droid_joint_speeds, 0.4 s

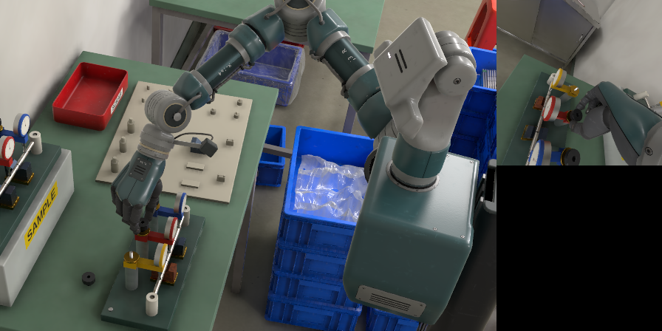R joints 110 40 -127 104 -54 32 140, 503 -35 129, 0 0 -100, 18 98 0, 12, tips 15 27 125, 15 66 126, 6 43 74, -10 40 66, -21 39 60. Torso joints 716. Base. Camera 115 884 1183, 16 -73 -67, -95 -29 10

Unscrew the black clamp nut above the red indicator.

[-0.44, -0.11, 0.55, -0.51, 0.35, 0.99, -1.35, 1.00, 0.003, 0.024, -0.009, 0.004, -0.033, -0.010, 0.000, 0.001, -0.010, 0.000, 0.000, -0.010, 0.003, 0.000, -0.008, 0.000, 0.000, 0.000, 0.000]
